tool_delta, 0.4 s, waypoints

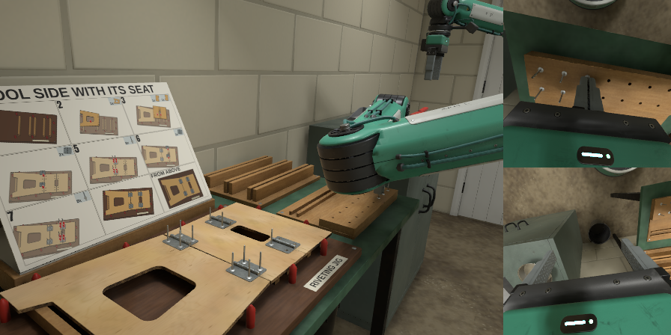R 581 18 1206, 0 100 0, -59 0 -81, 110. L 345 304 903, 0 100 0, -59 0 -81, 1. Base. Camera 338, 1 27 96, 100 -4 0

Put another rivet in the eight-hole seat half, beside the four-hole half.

R500500500500500500500 L500504474500500500499 B500500500
